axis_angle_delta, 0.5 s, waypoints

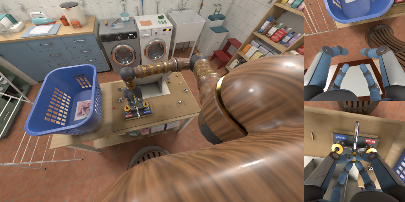R 520 -111 982, 0 -1 -100, 79 61 0, 16, tips 0 -18 178, 18 0 178, 0 18 178, -21 0 179. L 385 480 1306, 0 0 -100, 34 -94 0, 60, tips 0 40 178, 40 0 178, 0 -40 179, -40 0 178. Base. Head -28 58. Camera 96 -30 1657, 46 -25 -85, -47 -88 0

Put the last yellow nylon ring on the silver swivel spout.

right position: 0.0 0.1 -1.1; rotation: 0.94 -0.32 0.16 0.3; gripper: 0.2; thumb: 0.0 0.2 -0.1; index: -0.3 0.0 -0.2; middle: 0.0 -0.4 -0.2; ring: 0.4 0.0 -0.2
left position: 0.0 0.0 0.0; gripper: 6.0; thumb: 0.0 0.0 0.0; index: 0.0 0.0 0.0; middle: 0.0 -0.1 0.0; ring: 0.0 0.0 0.0
base: 0.0 0.0 0.0
